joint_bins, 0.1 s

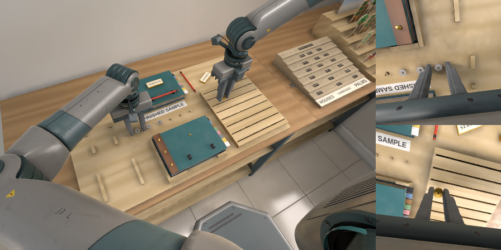R joints 98 21 -122 104 -90 60 -104, 561 -83 99, 0 0 -100, 8 -100 0, 23. L joints 66 42 -84 95 71 -82 53, 607 253 28, 0 0 -100, 1 100 0, 34. Torso joints 790. Base. Camera 190 310 695, 45 -30 -84, -47 -88 6

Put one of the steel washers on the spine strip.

128 128 128 128 128 128 128 0 128 128 128 128 128 128 128 0 128 128 128 128
